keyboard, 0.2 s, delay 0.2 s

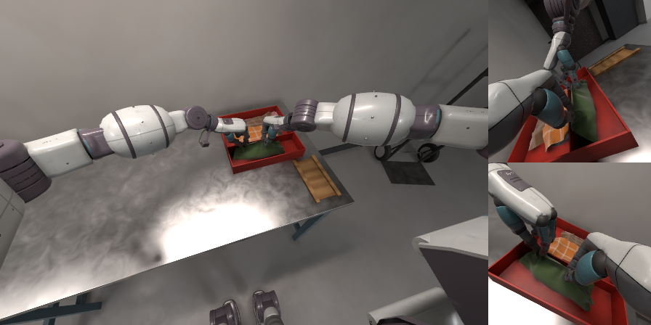R 97 581 529, -19 98 -8, -34 1 94, 0, tips 20 52 154, 25 67 156, 9 56 79. L -8 581 524, 27 96 12, -89 29 -34, 0, tips 21 -49 152, 25 -67 154, 9 -56 79. Base. Head -14 54. Camera 672, 0 81 58, 100 0 0

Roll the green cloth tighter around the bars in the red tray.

R> f5 w4 i1 j1 L> a1 f5 w1 i1 j1
